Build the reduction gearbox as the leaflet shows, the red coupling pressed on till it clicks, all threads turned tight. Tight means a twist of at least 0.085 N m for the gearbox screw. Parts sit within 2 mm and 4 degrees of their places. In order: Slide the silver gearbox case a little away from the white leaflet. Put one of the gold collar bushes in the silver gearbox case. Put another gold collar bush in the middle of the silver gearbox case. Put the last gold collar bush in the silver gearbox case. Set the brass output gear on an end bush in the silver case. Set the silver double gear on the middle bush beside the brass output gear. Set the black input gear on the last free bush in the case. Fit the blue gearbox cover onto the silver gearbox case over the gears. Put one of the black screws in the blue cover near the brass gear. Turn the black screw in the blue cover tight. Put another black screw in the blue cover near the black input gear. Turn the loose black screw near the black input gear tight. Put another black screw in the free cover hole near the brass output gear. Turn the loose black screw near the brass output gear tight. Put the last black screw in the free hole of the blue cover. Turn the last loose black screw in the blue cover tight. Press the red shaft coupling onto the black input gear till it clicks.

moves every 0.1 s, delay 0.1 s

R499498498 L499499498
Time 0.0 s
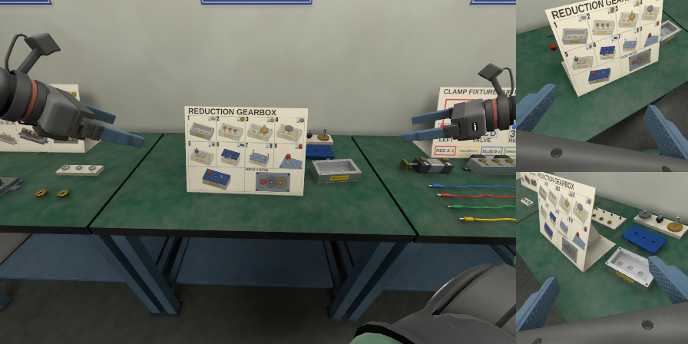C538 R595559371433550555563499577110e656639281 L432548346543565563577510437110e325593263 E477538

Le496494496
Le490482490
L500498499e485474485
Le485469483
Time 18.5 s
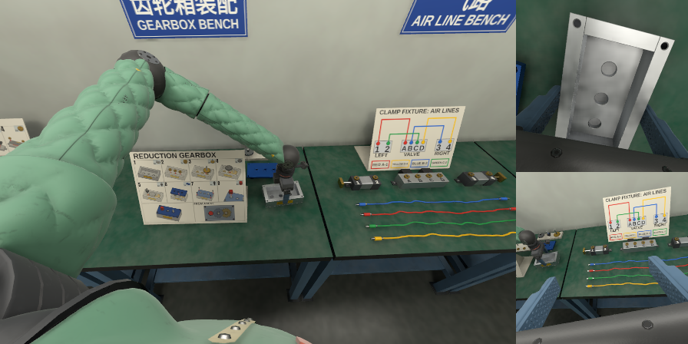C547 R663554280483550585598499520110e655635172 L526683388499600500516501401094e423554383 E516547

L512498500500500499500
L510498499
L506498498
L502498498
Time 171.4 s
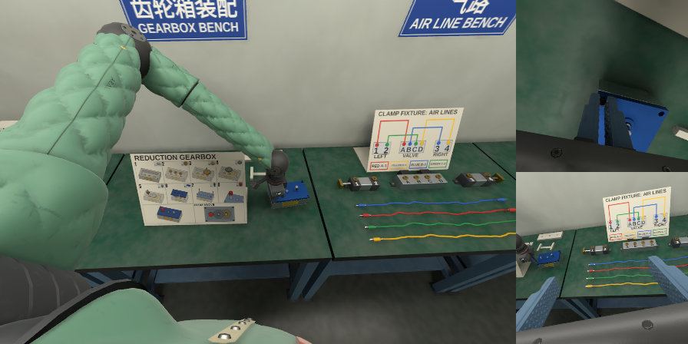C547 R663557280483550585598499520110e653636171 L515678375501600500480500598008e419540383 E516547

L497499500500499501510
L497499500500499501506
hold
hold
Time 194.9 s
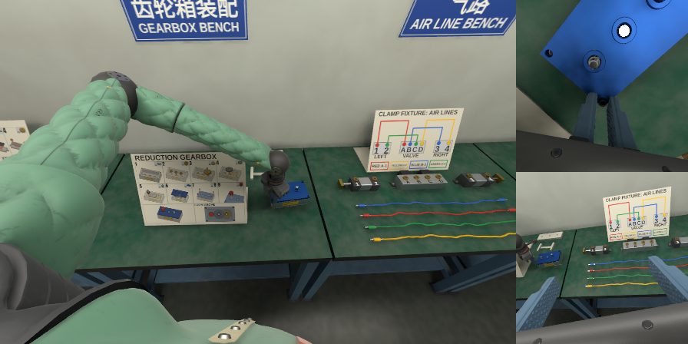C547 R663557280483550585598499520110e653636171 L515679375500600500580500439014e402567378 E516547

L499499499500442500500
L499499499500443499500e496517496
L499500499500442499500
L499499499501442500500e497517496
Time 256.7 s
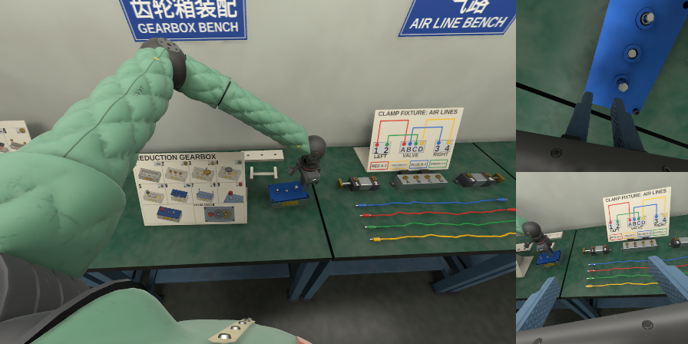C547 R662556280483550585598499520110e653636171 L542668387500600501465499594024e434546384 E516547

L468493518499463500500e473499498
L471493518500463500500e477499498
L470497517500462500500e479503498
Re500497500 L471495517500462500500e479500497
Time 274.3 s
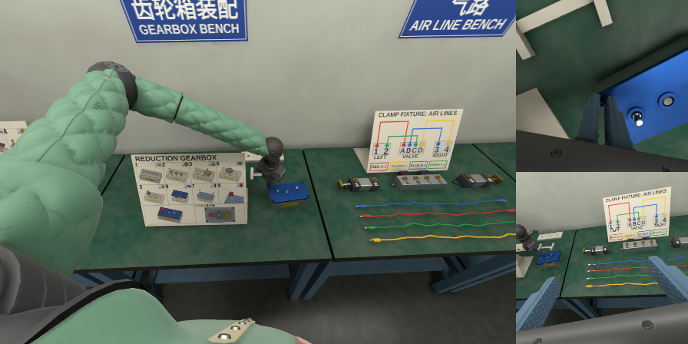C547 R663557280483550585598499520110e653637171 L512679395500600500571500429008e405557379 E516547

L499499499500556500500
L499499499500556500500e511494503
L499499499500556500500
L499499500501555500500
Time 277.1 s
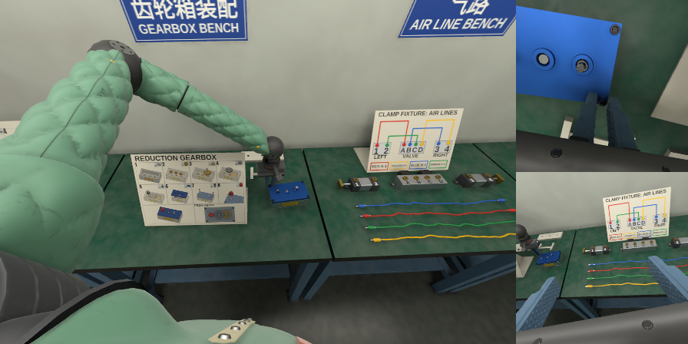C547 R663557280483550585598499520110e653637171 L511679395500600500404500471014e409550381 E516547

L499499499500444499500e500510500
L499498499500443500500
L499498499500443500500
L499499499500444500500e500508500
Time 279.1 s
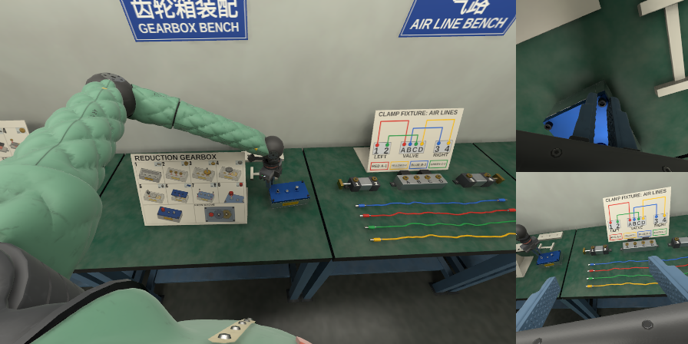C547 R663557280483550585598499520110e653637171 L512679395500600500544500590014e400566377 E516547

hold
L499499500500499500500
hold
hold
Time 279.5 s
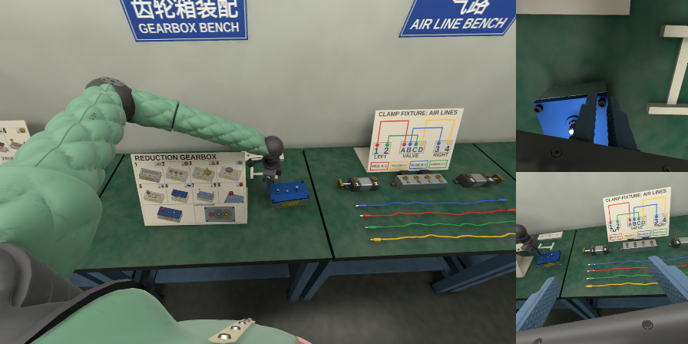C547 R663557280483550585598499520110e653637171 L512679395500600500519500598014e399568377 E516547

L499499499500500500486
hold
hold
hold
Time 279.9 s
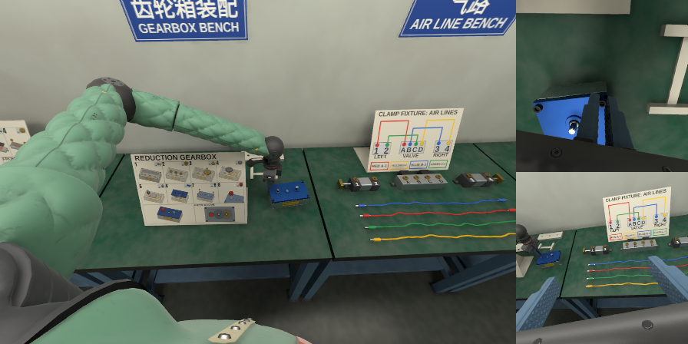C547 R663557280483550585598499520110e653637171 L512679395500600500519500598008e399568377 E516547

L498498499500507499500e506498502
L498498499500527499500
L498498499500546500500
L498498499501555500500e510491504
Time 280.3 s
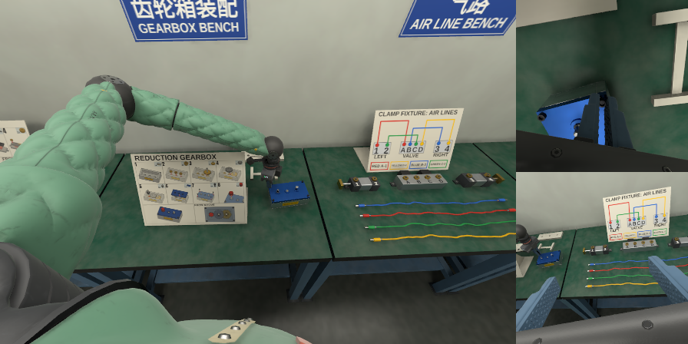C547 R663557280483550585598499520110e653637171 L512679395501600500543500590008e399567377 E516547

L499498499501556500500
L499498499501556500500
L499498499500557500500e511491504
L498498499500556500500
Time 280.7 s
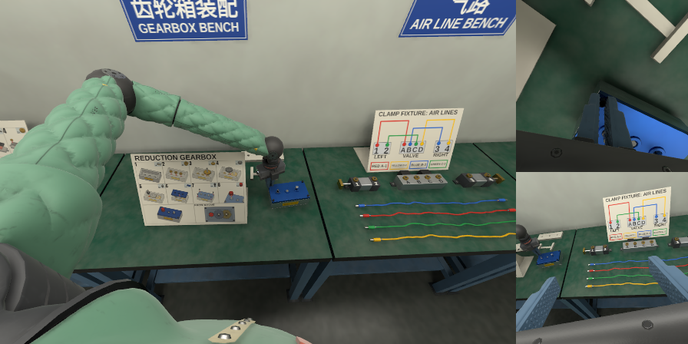C547 R663557280483550585598499520110e653637171 L512679395501600500598499522008e402562378 E516547

L499498499500557500500
L499498499501556500500e510495503
L499498499501557500500
L499498499500557500500e510493503
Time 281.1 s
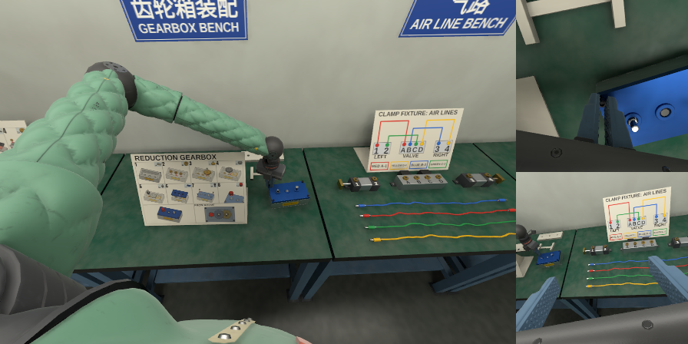C547 R663557280483550585598499520110e653637171 L512679395500600500583500444008e404559379 E516547

L499498499500556500500
L499498499500556500500e510494503
L499498499500557500500
L499498499501557500500e511493503
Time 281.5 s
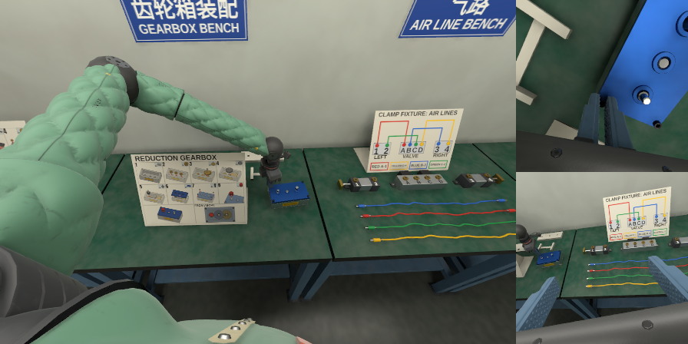C547 R663557280483550585598499520110e653637171 L512679395500600500526500403008e406556380 E516547

L499498499501556500500
L499498499500557500500
L499498499500556500500e509495503
L499498499500557500500
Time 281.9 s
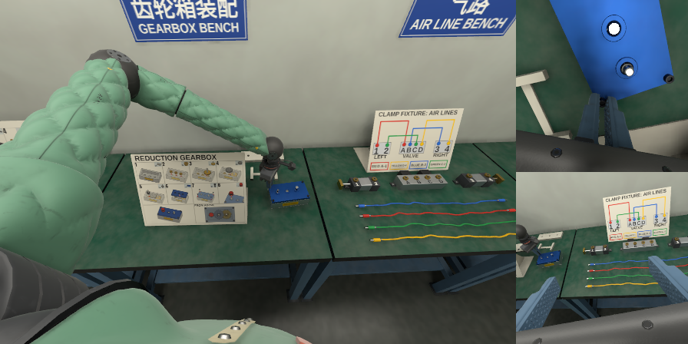C547 R663557280483550585598499520110e653637171 L512679395500600500447500415008e407553380 E516547

L499498499500556500500
L499498499500557500500e509496502
L499498499500557500500
L499498499500557500500
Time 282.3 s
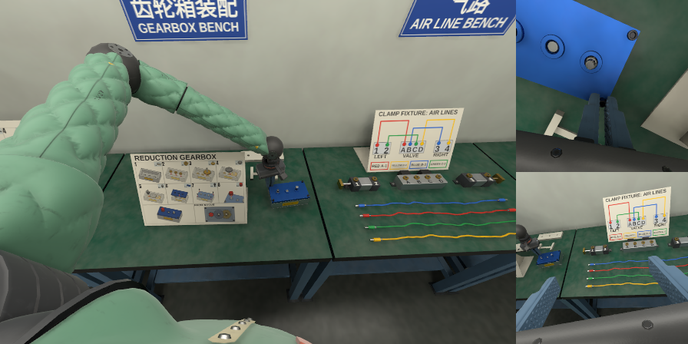C547 R663557280483550585598499520110e653637171 L512679395500600500400501490008e410549381 E516547

L499498499500556500500e509497502
L499498499500553500500
L499498499501534500500
L498498499501513500500
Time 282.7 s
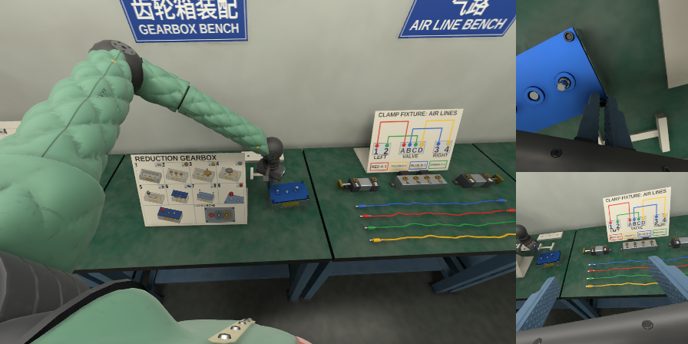C547 R663558279483550585598499520110e653637170 L512680395500600500415500553008e411548381 E516547

hold
hold
L498498499500499500510
L498498499500499500506
hold
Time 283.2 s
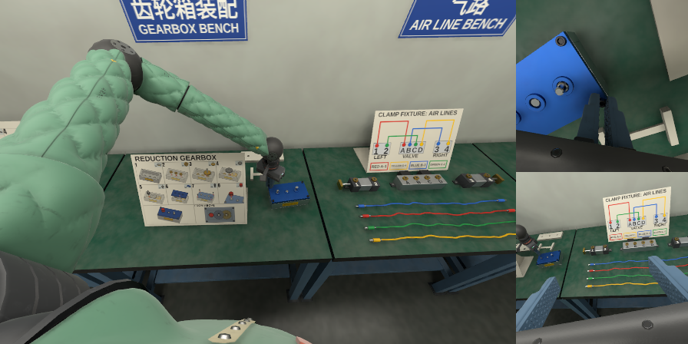C547 R663558279483550585598499520110e653637170 L511680395501600501418500557014e411548381 E516547

L499498499
L499499499500497500500
L499499500500478500500
L499499500500457500500e502507500
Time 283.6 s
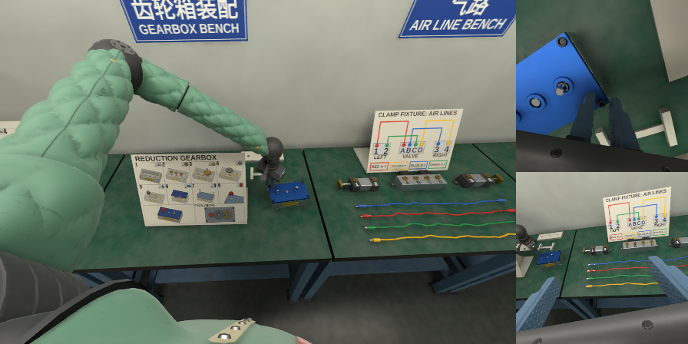C547 R663558280483550585598499520110e653637171 L511680395500600501415500553018e411549381 E516547

Re504499501 L499499499500446500500
L499498499500444500500
L499496500500443499500
L498501498500444499500
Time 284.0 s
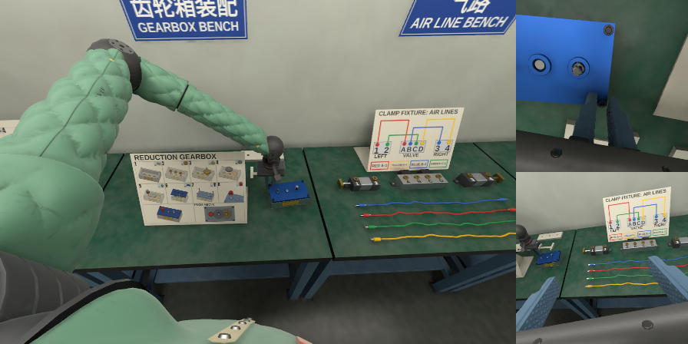C547 R663557280483550585598499520110e653637171 L511679395500600501402500479014e409550381 E516547

L499499499500444500500e499509500
L500498500500444500500
L499499499500444500500e500508500
L498500499500444499500
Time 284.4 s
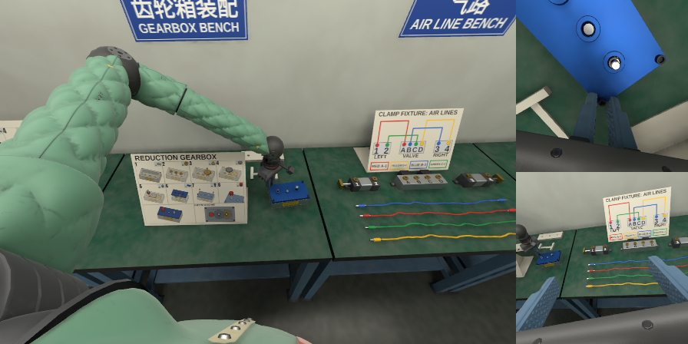C547 R663557280483550585598499520110e653637171 L512679395500600500440500420014e408552381 E516547

L499499499500443499500e501509500
L499499499500444500500
L499498499500444500500
L498499500500444500500e498511499
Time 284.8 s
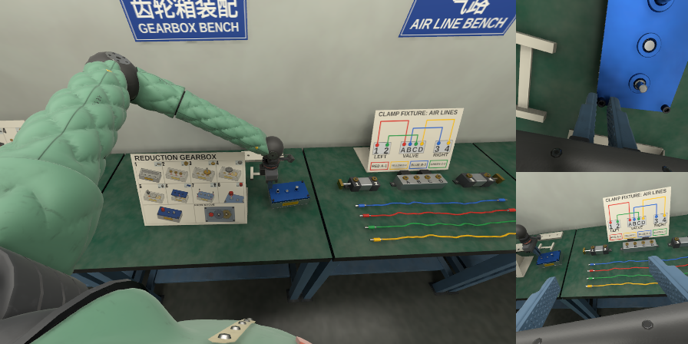C547 R663557280483550585598499520110e653636171 L512679395500600500526500403014e405556380 E516547

L499499499500444500500
L499499499500443500500e501508500
L499499499500443500500
L499498500500444500500
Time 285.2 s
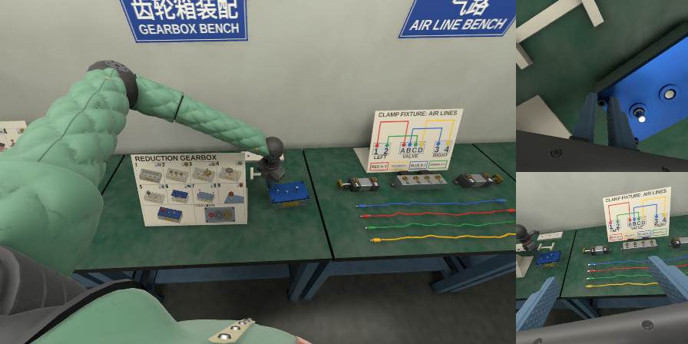C547 R663557280483550585598499520110e653637171 L512679395500600500588500452014e404559379 E516547

L499498500501444500500e499510499
L499499499501444500500
L499499499500444500500e499510499
L499500499500444499500
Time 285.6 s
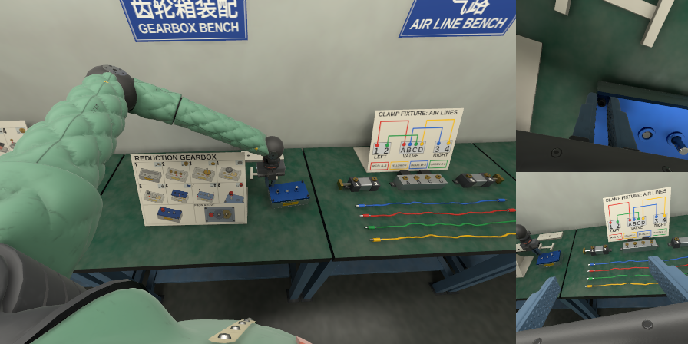C547 R663557280483550585598499520110e653637171 L512679395500600500595500530014e402563378 E516547

L499499500500442499500e500510499
L499499499500444500500
L499498499500445500500
L498499499500462500500e500509499
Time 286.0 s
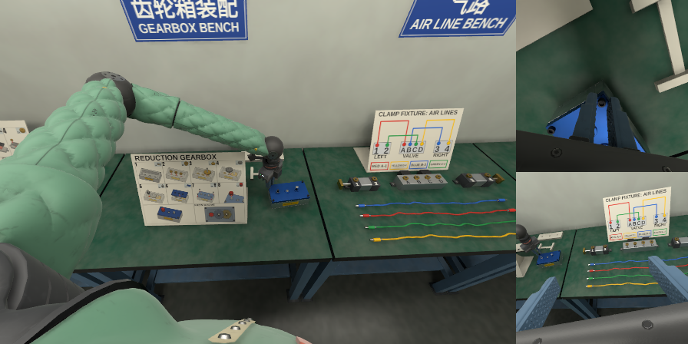C547 R663557280483550585598499520110e653637171 L512679395500600500552499586014e400566378 E516547

L498499500500483500500
hold
L499499499
L499498499500500500486
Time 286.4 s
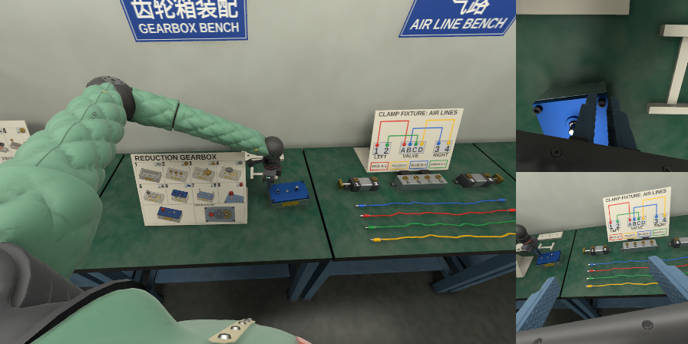C547 R663557280483550585598499520110e653637171 L512679395500600500520500598014e400567377 E516547

hold
hold
hold
L499499499500502499500
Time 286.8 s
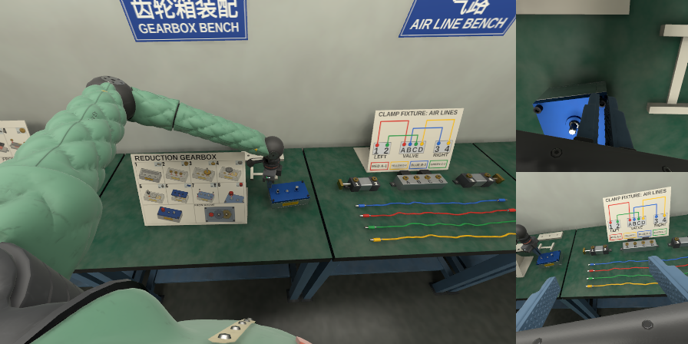C547 R663557280483550585598499520110e653637171 L512679395500600500520500598009e400567377 E516547

L499499499500518499500
L499499499500540500500e507494503
L499499499500553500500
L499499499500556500500e510491504
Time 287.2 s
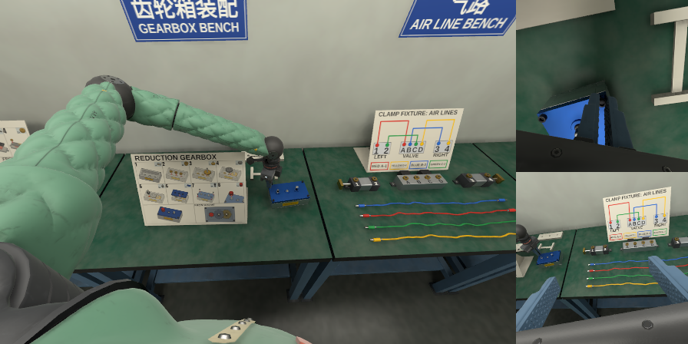C547 R663557280483550585598499520110e653637171 L512679395500600500546500589009e400566377 E516547

L499499499501557500500
L499499499501556500500
L499499499500556500500e511492504
L499499499500557500500
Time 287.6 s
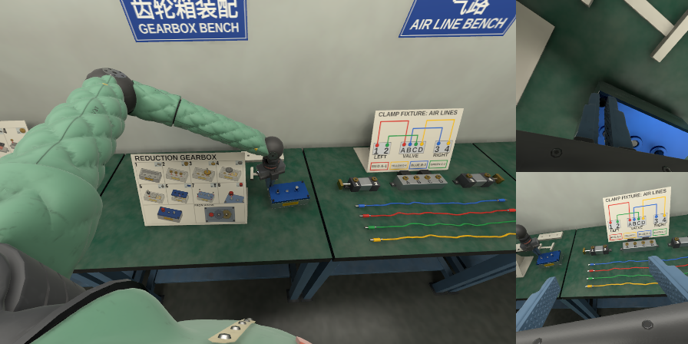C547 R663557280483550585598499520110e653637171 L512679395500600500598500519009e403561379 E516547

L499499499500556500500
L499499499500556500500e510494503
L499499499500556500500
L499499499500557500500
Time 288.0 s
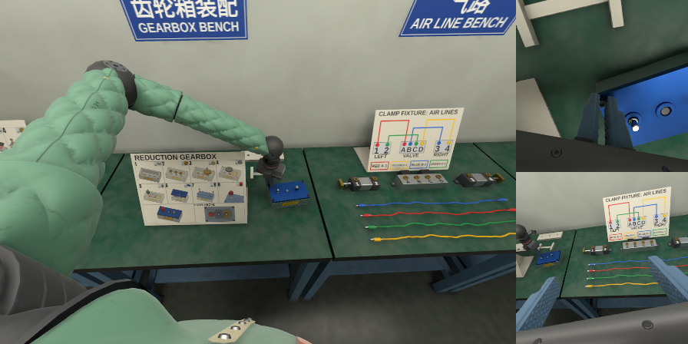C547 R663557280483550585598499520110e653636171 L512679395500600500582500442009e405557379 E516547

L499498499500557500500e510493503
L499498499500556500500
L499498499501556500500
L499498499501557500500e507495502
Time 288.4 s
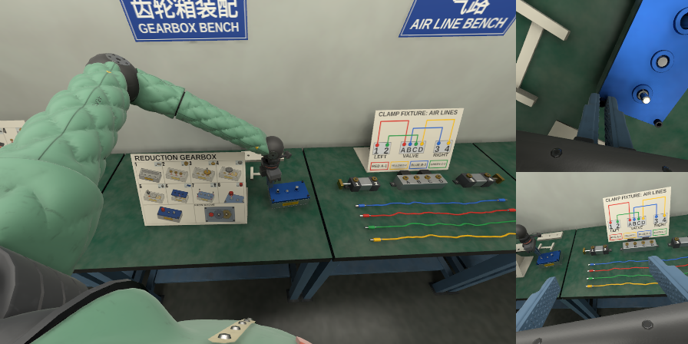C547 R663557280483550585598499520110e653637171 L512679395500600500524500403009e406555380 E516547

L498498499500556500500
L499498499500556500500e508496502
L499498499500556500500
L499498499500556500500e509495503
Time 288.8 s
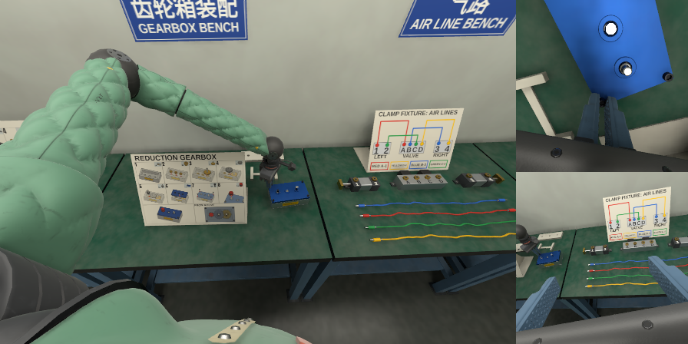C547 R663557280483550585598499520110e653637171 L512679395500600501437501422009e408552380 E516547

L499498499500557500500
L499498499500557500500e509494502
L499498499500557500500
L499498499500557500500
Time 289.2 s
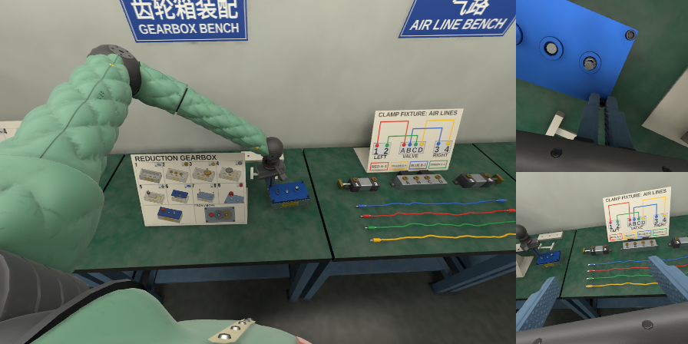C547 R663557280483550585598499520110e653637171 L512679395501600500400501492009e410549381 E516547

L499498500500557500500e510498502
L499498499500542500500
L499498499501520500500
hold
